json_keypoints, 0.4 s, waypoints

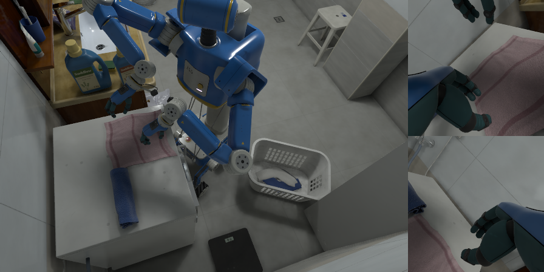R 508 -72 1028, 30 -7 -95, 93 -18 31, 35, tips 15 22 125, 21 71 125, 4 72 126. L 464 85 947, -1 -1 -100, -90 44 0, 40, tips 15 -19 124, 21 -74 126, 4 -74 125. Base. Camera 749 596 1909, -40 -32 -86, -68 73 4
{"right": {"points": [472.6, -63.2, 1142.6, 482.8, -66.8, 1019.9, 534.1, -76.7, 1036.8], "thumb": [15.1, 21.5, 124.8], "index": [21.0, 71.3, 125.2], "middle": [4.2, 71.6, 125.6]}, "left": {"points": [465.2, 86.2, 1067.1, 437.5, 98.7, 947.2, 491.2, 72.3, 947.0], "thumb": [15.3, -19.4, 124.1], "index": [21.0, -74.2, 125.6], "middle": [4.3, -74.3, 125.1]}, "base": [0.0, 0.0, 0.000]}

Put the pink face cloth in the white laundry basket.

{"right": {"points": [468.1, -79.6, 1143.5, 478.9, -81.5, 1020.9, 530.1, -91.7, 1037.8], "thumb": [15.2, 21.2, 124.6], "index": [21.0, 70.9, 125.2], "middle": [4.2, 71.5, 124.9]}, "left": {"points": [460.8, 70.9, 1070.4, 433.7, 85.0, 950.5, 487.6, 58.5, 950.3], "thumb": [15.6, -19.0, 124.4], "index": [21.0, -74.1, 124.8]}, "base": [-19.4, -26.8, -0.047]}
